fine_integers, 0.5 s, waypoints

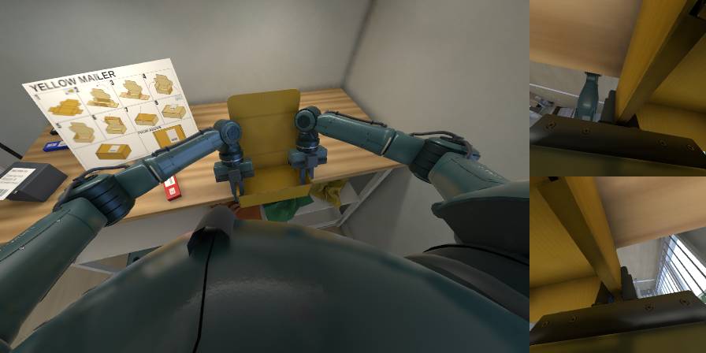R 392 -222 815, -44 1 -90, -2 -100 -1, 12. L 395 2 807, -46 1 -89, -2 -100 0, 9. Base. Head -13 54. Camera 99 -16 1302, 58 -13 -80, -22 -98 0
39203,-22158,81470,-30520,261,7003,1210,39497,230,80676,-30494,388,7396,920,0,0,0,-2191,9368

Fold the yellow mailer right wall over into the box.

38531,-22418,79070,-29867,384,9552,891,39122,494,79725,-30356,494,7876,0,35,4,2,-2189,9359
